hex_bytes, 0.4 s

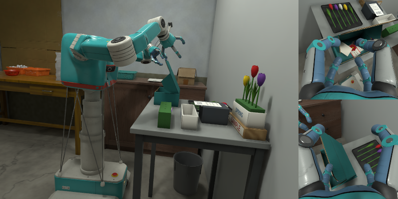R 140 -53 1116, 54 47 70, 42 56 -71, 109, tips 0 -62 123, 61 0 123, 0 61 123, -61 0 123. L 85 13 1304, 59 57 -58, 3 -73 -69, 45, tips 0 29 123, 29 0 123, 0 -29 123, -29 0 123. Base. Camera 1043, 1 21 98, 100 -6 0

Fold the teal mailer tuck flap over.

7EA9BBCA482058D59B20B800800800800800800800800800800800800741AAC8E7ACA94279AA5A800800800800800800800800800800800800800800800
